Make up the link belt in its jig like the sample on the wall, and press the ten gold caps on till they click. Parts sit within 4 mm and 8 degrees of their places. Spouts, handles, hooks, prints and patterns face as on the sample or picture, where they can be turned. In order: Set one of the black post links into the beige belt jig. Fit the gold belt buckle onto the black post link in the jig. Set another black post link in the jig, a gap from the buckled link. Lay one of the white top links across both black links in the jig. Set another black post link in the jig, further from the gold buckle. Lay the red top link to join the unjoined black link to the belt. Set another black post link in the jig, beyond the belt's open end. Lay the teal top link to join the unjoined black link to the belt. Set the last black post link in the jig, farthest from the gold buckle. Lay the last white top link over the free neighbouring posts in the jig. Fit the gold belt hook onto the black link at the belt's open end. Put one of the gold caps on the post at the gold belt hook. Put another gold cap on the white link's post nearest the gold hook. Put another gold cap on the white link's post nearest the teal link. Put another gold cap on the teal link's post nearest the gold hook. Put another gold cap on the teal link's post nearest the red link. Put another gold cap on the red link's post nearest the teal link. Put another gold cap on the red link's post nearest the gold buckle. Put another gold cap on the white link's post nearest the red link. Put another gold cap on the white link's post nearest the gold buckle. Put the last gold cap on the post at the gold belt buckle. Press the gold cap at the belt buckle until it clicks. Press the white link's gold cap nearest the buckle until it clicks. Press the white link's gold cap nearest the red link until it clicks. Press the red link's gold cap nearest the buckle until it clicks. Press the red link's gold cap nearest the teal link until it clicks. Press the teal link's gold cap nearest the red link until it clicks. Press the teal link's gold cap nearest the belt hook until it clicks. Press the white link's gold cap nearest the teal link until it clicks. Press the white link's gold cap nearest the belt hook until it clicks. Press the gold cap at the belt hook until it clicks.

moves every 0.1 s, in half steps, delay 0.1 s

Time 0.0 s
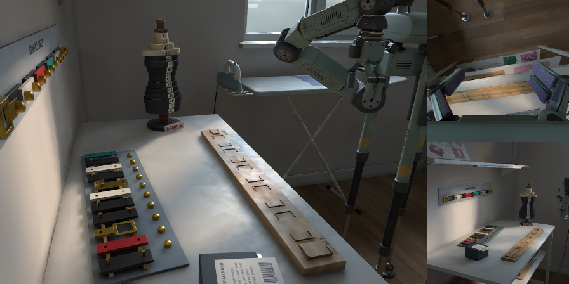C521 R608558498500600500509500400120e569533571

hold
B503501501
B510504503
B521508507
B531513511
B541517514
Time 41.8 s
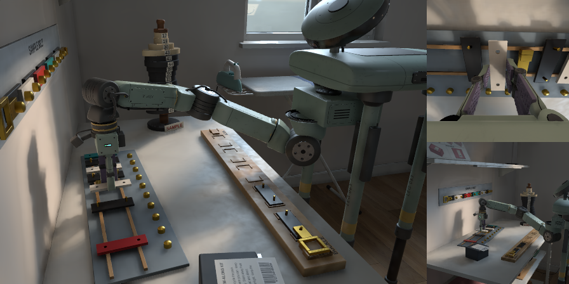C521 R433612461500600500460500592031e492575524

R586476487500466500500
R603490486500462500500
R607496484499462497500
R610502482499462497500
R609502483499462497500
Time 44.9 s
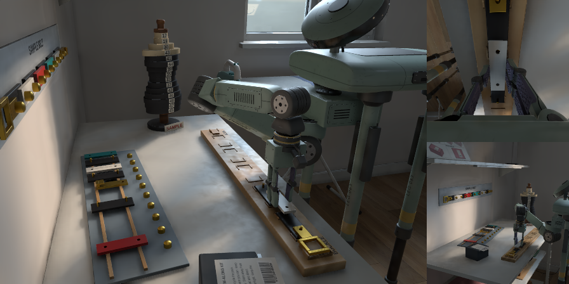C521 R546613444500600500404500473031e496566518

R500512500
R500514500
R500512500
R500512500
hold
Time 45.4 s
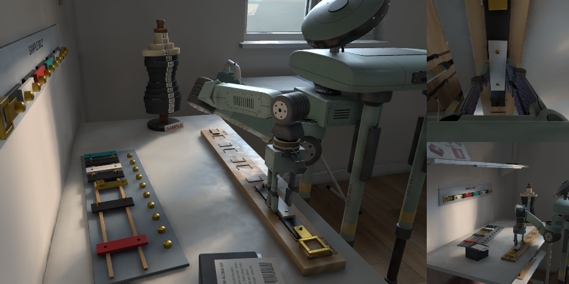C521 R546616444500600500404500473031e495567518

hold
hold
R500502500500500500510
R500502500500500500508
hold
hold
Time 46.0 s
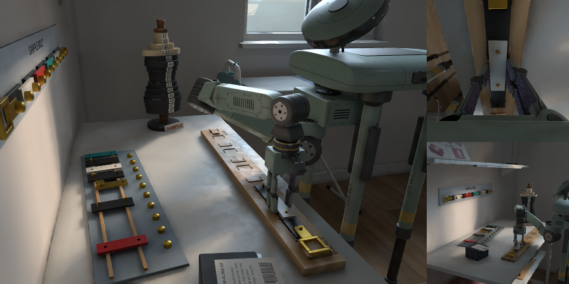C521 R546617444500600500404500473036e495567518

R500492500
R500476500
R494464499500504500500
R484458499500510500500e505492508
R461464502500520500507
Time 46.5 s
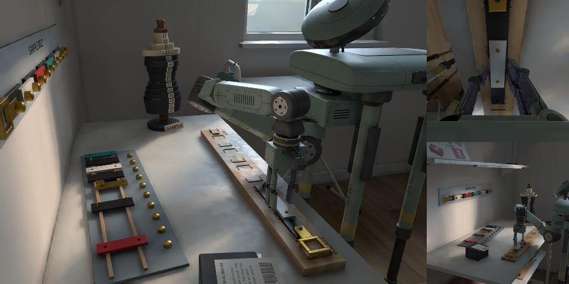C521 R545613444500600500403500474039e496566518

R432476503500530500500
R411488503500536500500
R400496506500538500500
R398500505500538500500
R395502505500538500500
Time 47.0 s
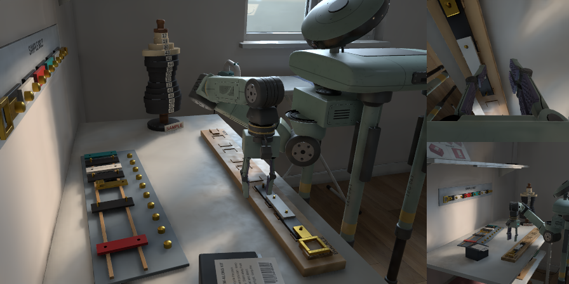C521 R528607444500600500400500499046e496566527

R396500504501538503500
R398500505501538503500
R396500504501538503500
R394500504499538502500
R398500505499536502500
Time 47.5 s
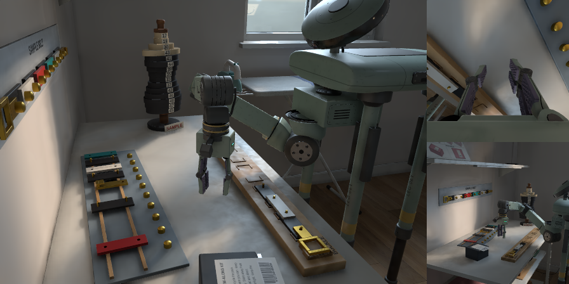C521 R500607445500600500406500534046e497567533

R396500504499538502500
R397500502502538501500
R396500504501538503500
R399500503499536502500
R397500502499538502500
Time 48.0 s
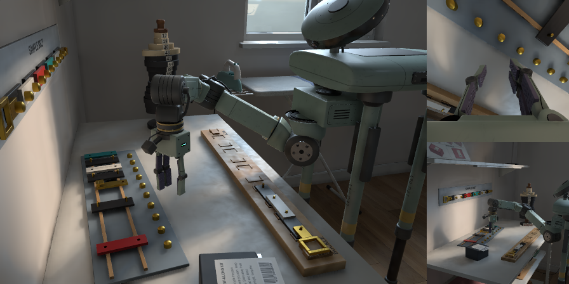C521 R474607446501600500422500563046e496568531

R397504502499538502500
R397508502501538503500
R399514503501536503500
R407522501501536503500
R426526501499532502500
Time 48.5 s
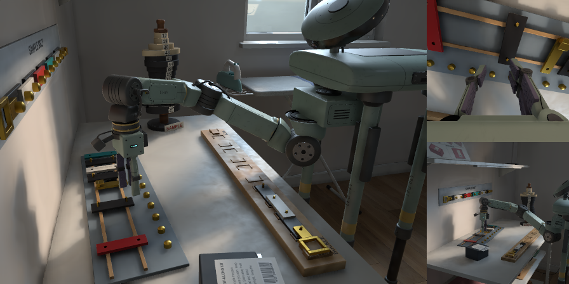C521 R447609448501600500448500585046e494570521

R454524497499522502500
R480516497501512503500
R495506497
hold
hold
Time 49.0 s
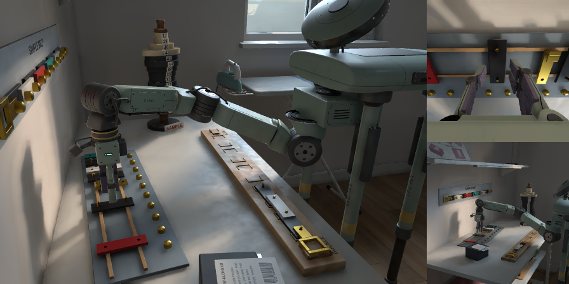C521 R436614448500600500464500593046e492573515

R500516500
R500532500500498500500
R500536500
R501524498
R501512498
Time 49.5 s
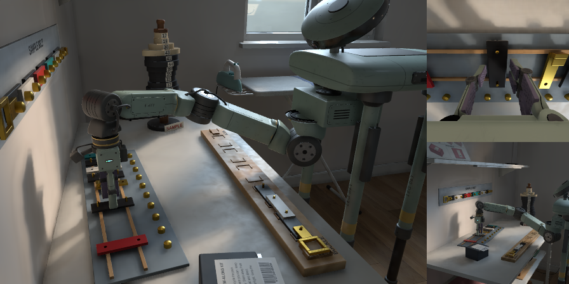C521 R436619448500600501463499593046e492575517

hold
hold
R500500500498500499492
hold
R500500500500500500500
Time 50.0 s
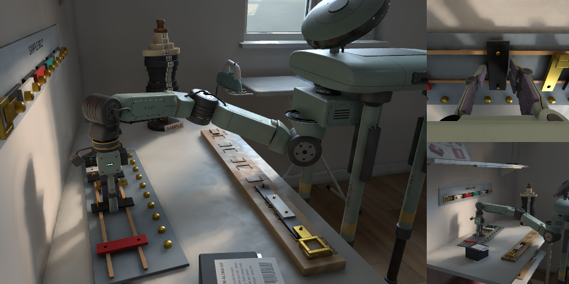C521 R436620448500600500463500593044e491576517

R500500500
R500500500500500500497
hold
hold
R500480500500500500490
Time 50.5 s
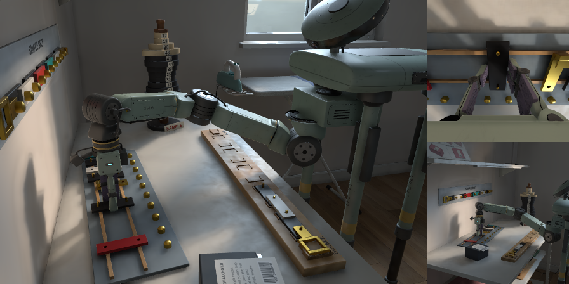C521 R436620448500600500463500593039e491576517

R502460501
R511444505499492502500
R525444513502484501500
R548456525500474500500
R570476534500466500500
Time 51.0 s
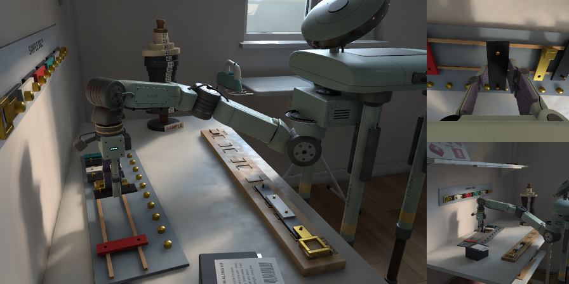C521 R440609449499600500456500590039e493572518

R582492542500462500500
R590498544501462498500
R591500547500462496500e517504579
R591500547500462496500
R592502546499462497500
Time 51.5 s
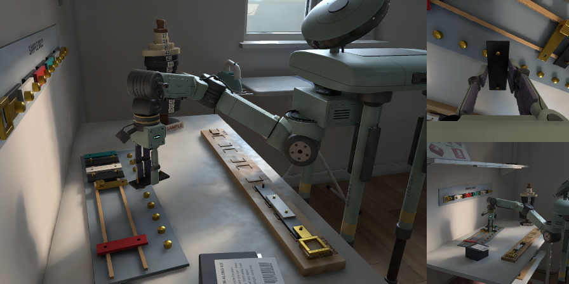C521 R461607460499600500429500570039e498568538

R592500546501460498500
R592500546501460498500
R591500547501462498500
R594502547501462498500
R590500544502462497500
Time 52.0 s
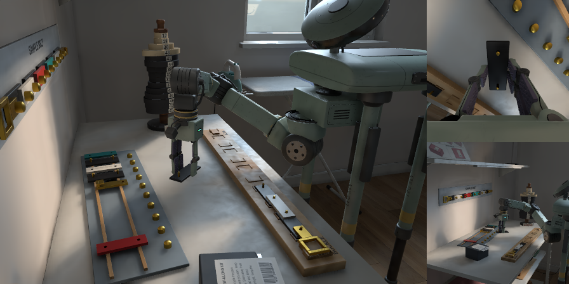C521 R485607472498600499409499542039e504570556

R592500546502460497500
R591500547500462496500
R589500546499462497500
R592502546501462498500e536504548
R590502544501462498500e539498543
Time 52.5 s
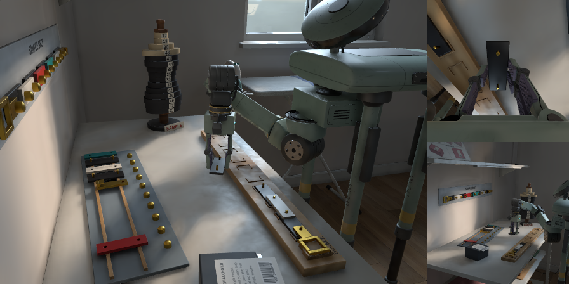C521 R508607484499600499400499509039e510575569

R590502544501462498500e532508539
R582508542499462497500e536510541
R569518536500464496500e533508535
R547526522502474497500
R524532510501486498500
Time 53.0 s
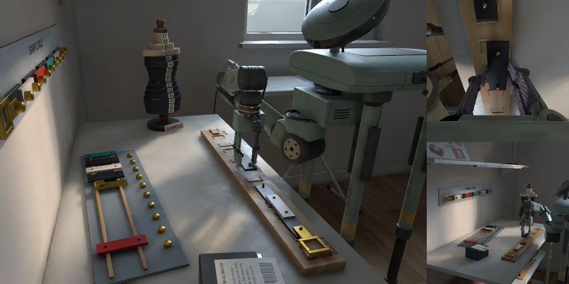C521 R529610495499600500403499477039e519576580

R510532504
R503524502498498499500
R500514500
hold
hold
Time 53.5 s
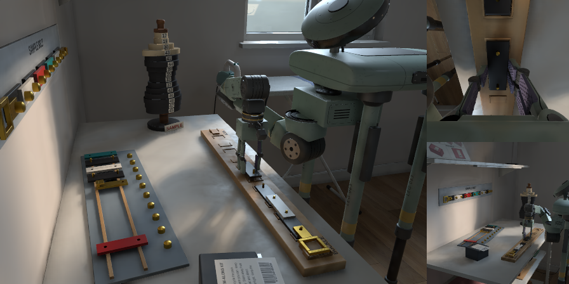C521 R531616496500600499404500472039e519580582

hold
R500502500
R501506498
R501510498
R500510500
R500510500
R500508500
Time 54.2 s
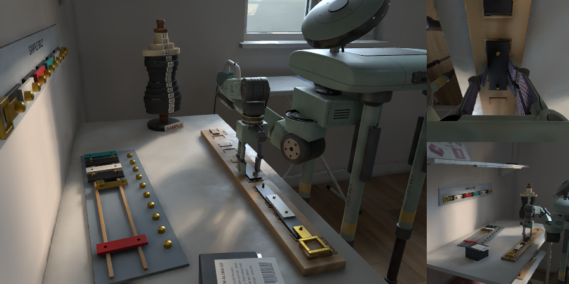C521 R531618495500600500404500472039e519581582

hold
hold
R500502500500500500510
R500502500500500500508
hold
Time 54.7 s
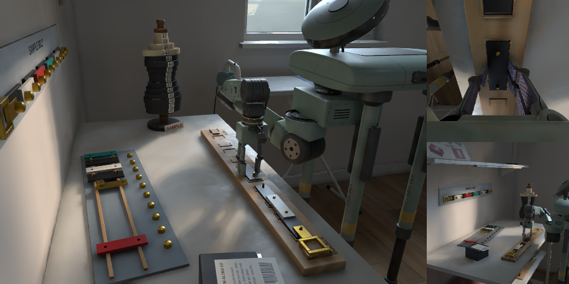C521 R531619495500600500404500472040e519581582

hold
R500490500
R500474500
R496458495500502500500
R490452486500510500500
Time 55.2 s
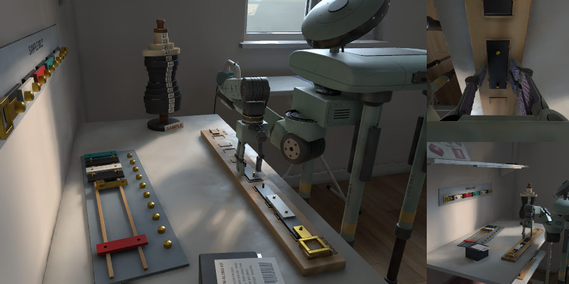C521 R531616495500600500404500473047e519580581

R472456469500520500493
R451472446500530500500
R434486428500536500500
R428496422500538500500e466460434
R426500418499538502500e452480425
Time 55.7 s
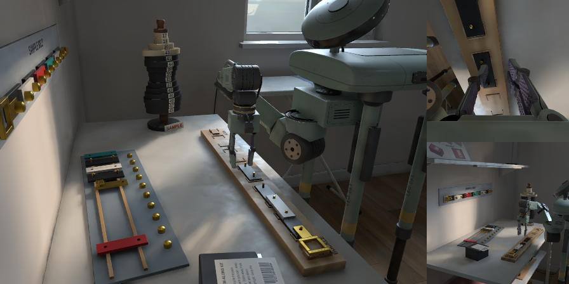C521 R522607485501600500400501492040e517568572

R425502416499538502500e444498420
R427500417499538502500e447504419
R425500416499538502500e446512417
R425502416498538503500e451514415
R425504416499538502500e465504417
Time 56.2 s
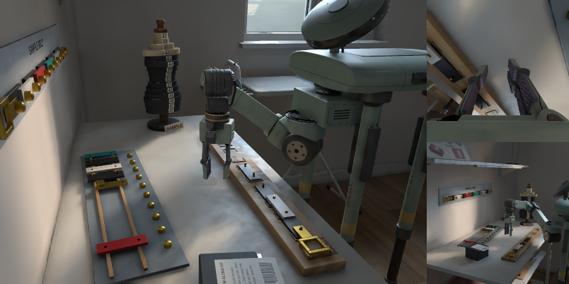C521 R503607464501600500403501526040e503566551

R424502415499538502500e476492417
R425500416499538502500
R425500416499538502500
R424502417498538503500
R424502417498538503500
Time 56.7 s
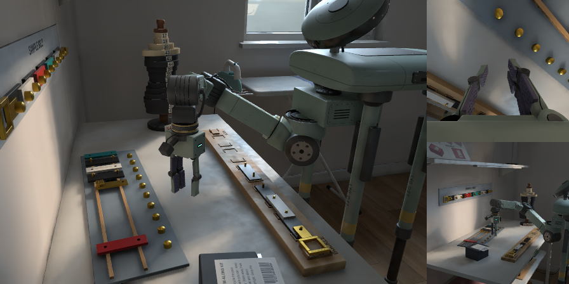C521 R483607442501600500418501557040e497565529

R424502415499538502500
R425506416501538503500
R424512415501538503500
R428518419499538502500
R433524425499538502500
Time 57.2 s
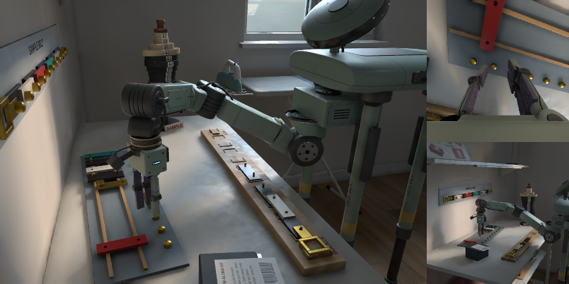C521 R464608420501600501441500581040e496567501

R448526439499532502500
R468526461500522504500
R485520483500512504500
hold
R497504498
